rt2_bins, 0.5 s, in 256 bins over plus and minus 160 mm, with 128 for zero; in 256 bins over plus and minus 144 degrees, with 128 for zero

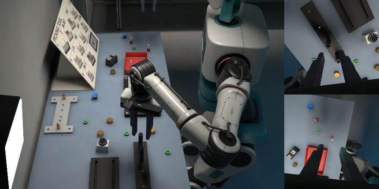R 400 -360 232, 0 0 -100, -98 -20 0, 42. L 332 359 135, 0 0 -100, 98 -21 0, 38. Base. Camera 236 1133 981, 9 -75 -65, -99 -14 2

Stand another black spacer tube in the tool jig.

0 128 128 128 128 128 128 171 127 141 118 128 128 128 180 128 128 128
